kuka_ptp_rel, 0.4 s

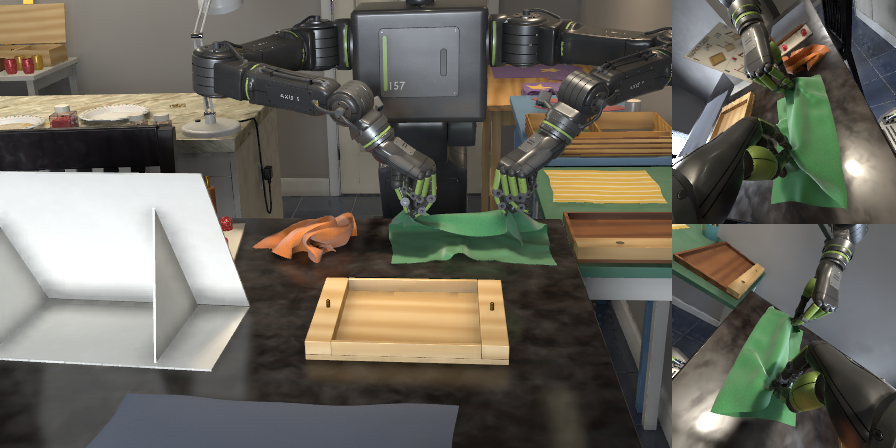R joints 90 32 -98 101 99 -46 -17, 441 4 979, -1 1 -100, 14 99 1, 0, tips 14 38 124, 24 46 124, 5 47 123, -10 42 56, -22 42 51. L joints 87 62 -93 110 101 -51 -26, 443 185 982, 0 0 -100, -38 93 0, 0, tips 18 -57 118, 24 -65 125, 4 -33 117, -10 -43 56, -22 -42 51. Torso joints 456. Base. Camera 1840 70 1482, -93 -14 -35, -13 99 -4

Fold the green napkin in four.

R: PTP_REL {A1 -3.45, A2 -3.48, A3 2.74, A4 -11.20, A5 5.39, A6 -3.47, A7 -12.66}
L: PTP_REL {A1 -2.13, A2 -4.55, A3 0.95, A4 -8.50, A5 2.06, A6 -0.24, A7 -5.08}
